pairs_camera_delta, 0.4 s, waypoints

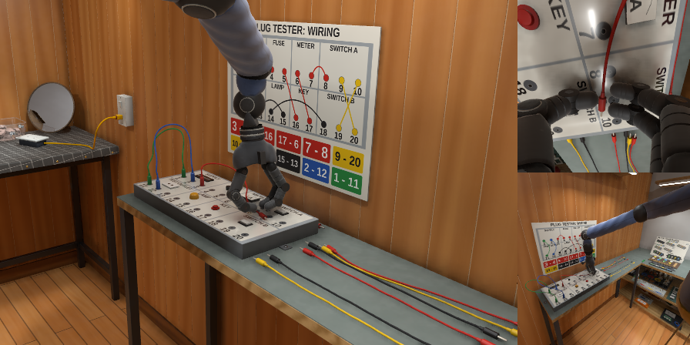R 3 93 1343, 10 98 19, 90 -17 41, 13, tips 0 -19 159, 15 17 160, -15 17 160. Base. Camera 546, 1 -95 -30

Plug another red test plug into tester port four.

position x=-1 y=+12 z=+3 rotation rx=+0.3 ry=+0.0 rz=-0.3 thumb thumb_x=+0 thumb_y=+0 thumb_z=+0 index index_x=+0 index_y=+0 index_z=+0 middle middle_x=+0 middle_y=+0 middle_z=+0 | base forward=+0 left=+0 turn_left=+0.0
